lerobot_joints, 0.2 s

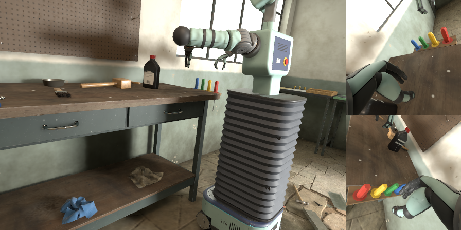R joints 47 67 -27 124 100 -88 45, 441 -187 1059, 0 0 -100, 77 64 0, 30, tips 13 18 104, 18 60 106, 4 61 106. L joints 63 75 -48 124 97 -72 48, 443 180 1059, -1 -3 -100, -78 63 -1, 30, tips 13 -18 104, 18 -61 105, 3 -61 105. Torso joints 285. Base. Camera -591 1349 1085, 68 -70 -23, -70 -71 9
{"right_j1.pos": 47.1, "right_j2.pos": 66.9, "right_j3.pos": -27.4, "right_j4.pos": 123.6, "right_j5.pos": 100.1, "right_j6.pos": -87.5, "right_j7.pos": 44.7, "right_grip.pos": 37, "right_thumb_x.pos": 12.7, "right_thumb_y.pos": 18.2, "right_thumb_z.pos": 104.4, "right_index_x.pos": 17.9, "right_index_y.pos": 60.5, "right_index_z.pos": 105.5, "right_middle_x.pos": 3.8, "right_middle_y.pos": 60.7, "right_middle_z.pos": 105.6, "left_j1.pos": 62.7, "left_j2.pos": 74.6, "left_j3.pos": -48.0, "left_j4.pos": 124.3, "left_j5.pos": 97.1, "left_j6.pos": -72.2, "left_j7.pos": 47.5, "left_grip.pos": 37, "left_thumb_x.pos": 12.6, "left_thumb_y.pos": -18.3, "left_thumb_z.pos": 104.4, "left_index_x.pos": 17.9, "left_index_y.pos": -60.6, "left_index_z.pos": 105.3, "left_middle_x.pos": 3.2, "left_middle_y.pos": -60.7, "left_middle_z.pos": 105.2, "t1.pos": 285.3, "forward.pos": 0.0, "left.pos": 0.0, "turn_left.pos": 0.0}

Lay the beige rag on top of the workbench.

{"right_j1.pos": 47.2, "right_j2.pos": 66.7, "right_j3.pos": -27.6, "right_j4.pos": 123.7, "right_j5.pos": 99.8, "right_j6.pos": -87.5, "right_j7.pos": 44.9, "right_grip.pos": 37, "right_thumb_x.pos": 12.9, "right_thumb_y.pos": 17.7, "right_thumb_z.pos": 104.8, "right_index_x.pos": 17.9, "right_index_y.pos": 60.5, "right_index_z.pos": 105.5, "right_middle_x.pos": 3.8, "right_middle_y.pos": 60.7, "right_middle_z.pos": 105.6, "left_j1.pos": 62.7, "left_j2.pos": 75.2, "left_j3.pos": -48.1, "left_j4.pos": 124.4, "left_j5.pos": 97.5, "left_j6.pos": -72.8, "left_j7.pos": 45.8, "left_grip.pos": 37, "left_thumb_x.pos": 12.5, "left_thumb_y.pos": -18.0, "left_thumb_z.pos": 104.4, "left_index_x.pos": 17.8, "left_index_y.pos": -60.0, "left_index_z.pos": 105.4, "left_middle_x.pos": 3.1, "left_middle_y.pos": -60.1, "left_middle_z.pos": 104.8, "t1.pos": 285.3, "forward.pos": 0.0, "left.pos": 0.1, "turn_left.pos": 0.0}
